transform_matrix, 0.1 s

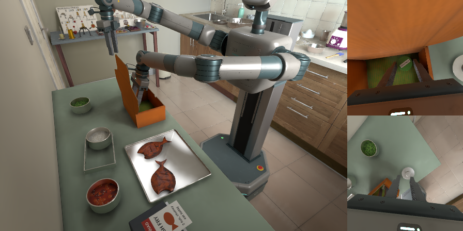R 677 -438 1113, 0 0 -100, -81 -59 0, 34. L 687 -210 889, 34 -3 -94, -8 -100 0, 58. Base. Camera 990 654 1477, -44 -67 -60, -84 55 0
right matrix: 0.586 -0.810 0.001 0.677 -0.810 -0.586 0.001 -0.438 -0.001 -0.001 -1.000 1.113; gripper: 0.034
left matrix: 0.937 -0.080 0.340 0.687 -0.076 -0.997 -0.025 -0.210 0.341 -0.002 -0.940 0.889; gripper: 0.058
base: 0.000 0.000 0.000

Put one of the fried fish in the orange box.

right matrix: 0.586 -0.810 0.000 0.677 -0.810 -0.586 0.000 -0.438 0.000 0.000 -1.000 1.113
left matrix: 0.937 -0.080 0.341 0.687 -0.076 -0.997 -0.026 -0.210 0.342 -0.002 -0.940 0.931
